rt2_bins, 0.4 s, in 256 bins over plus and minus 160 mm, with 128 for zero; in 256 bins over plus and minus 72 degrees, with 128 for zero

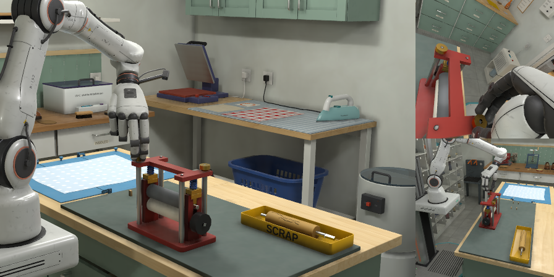R 498 84 240, 1 0 -100, -56 -83 0, 19, tips 21 47 176, 34 88 178, 9 86 177, -15 61 80, -31 59 73. Base. Camera -561 -1324 660, 67 71 -21, 73 -68 1

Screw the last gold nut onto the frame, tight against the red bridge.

0 129 127 128 128 128 48 246 128 128 128 128 128 128 128 128 128 128 128 128 128 128 128 128 128 128
